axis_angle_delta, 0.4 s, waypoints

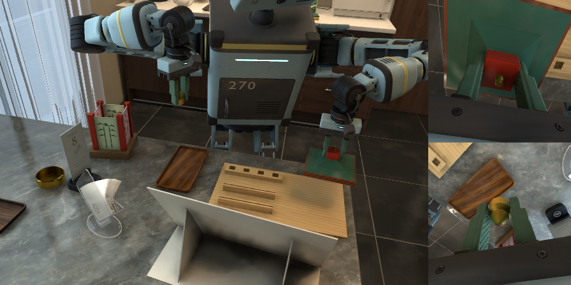R 361 -255 359, 0 0 -100, 73 -68 0, 25. L 381 211 188, 0 0 -100, -34 -94 0, 36. Base. Camera 1268 -190 783, -85 3 -53, 2 100 3

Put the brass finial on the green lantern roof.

right position: -0.1 -0.1 0.0; rotation: -0.34 0.00 0.94 0.3; gripper: 0.0
left position: 0.1 1.9 16.4; rotation: -0.01 0.00 -1.00 8.0; gripper: 2.6
base: 0.0 0.0 0.0
